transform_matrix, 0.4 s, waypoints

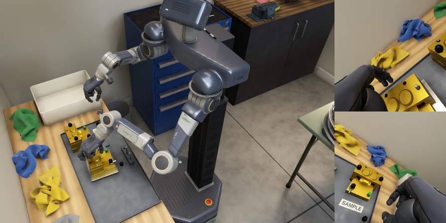R 413 -277 206, 1 0 -100, 99 -17 1, 5, tips 15 32 124, 16 61 125, 6 43 75, -9 40 66, -22 39 60. L 527 -14 122, 1 0 -100, -100 8 -1, 66, tips 15 -6 125, 24 -88 126, 6 -87 125, -10 -40 66, -21 -39 59. Base. Camera 638 915 1272, -34 -62 -71, -88 48 0
right matrix: 0.168 0.986 0.015 0.413 0.986 -0.168 0.004 -0.277 0.007 0.014 -1.000 0.206; gripper: 0.005; thumb: 0.015 0.032 0.124; index: 0.016 0.061 0.125; middle: 0.006 0.043 0.075; ring: -0.009 0.040 0.066; little: -0.022 0.039 0.060
left matrix: -0.078 -0.997 0.005 0.527 -0.997 0.078 -0.001 -0.014 0.000 -0.005 -1.000 0.122; gripper: 0.066; thumb: 0.015 -0.006 0.125; index: 0.024 -0.088 0.126; middle: 0.006 -0.087 0.125; ring: -0.010 -0.040 0.066; little: -0.021 -0.039 0.059
base: 0.000 0.000 0.000

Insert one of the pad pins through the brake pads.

right matrix: 0.168 0.985 0.024 0.399 0.986 -0.168 0.000 -0.201 0.004 0.023 -1.000 0.180; gripper: 0.008; thumb: 0.015 0.030 0.124; index: 0.016 0.063 0.125; little: -0.021 0.039 0.060
left matrix: 0.091 -0.996 0.007 0.480 -0.996 -0.091 0.000 0.101 0.000 -0.007 -1.000 0.155
